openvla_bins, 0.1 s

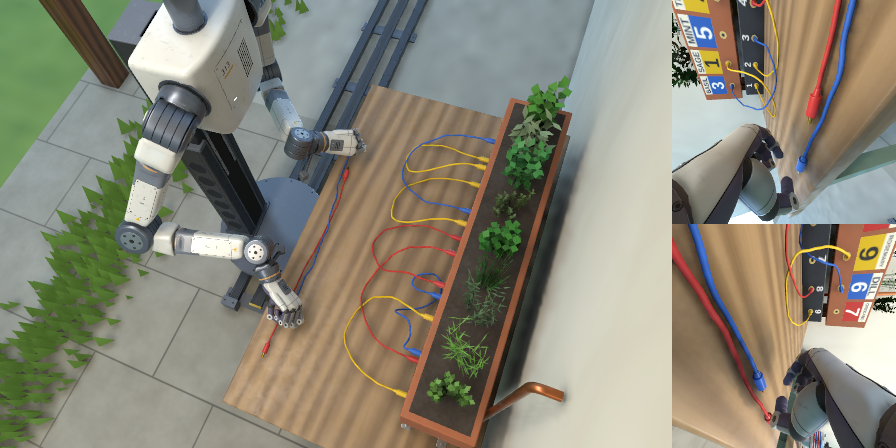R -146 275 1430, -24 91 34, 90 34 -26, 8, tips 18 31 107, 18 63 108, 6 43 75, -10 41 66, -21 39 60. L 51 -258 1658, 32 -36 88, -94 -26 23, 16, tips 17 -25 106, 17 -68 108, 6 -44 75, -10 -40 66, -22 -39 60. Base. Camera 1422, -10 -42 -90

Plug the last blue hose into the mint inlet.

128 134 133 128 128 128 31 127 124 128 127 134 128 128 128 128 128 128 128 128 128 128 128 131 135 128 128 128 43 128 128 128 128 128 128 128 128 128 128 128 128 128 128 128 128 128 128
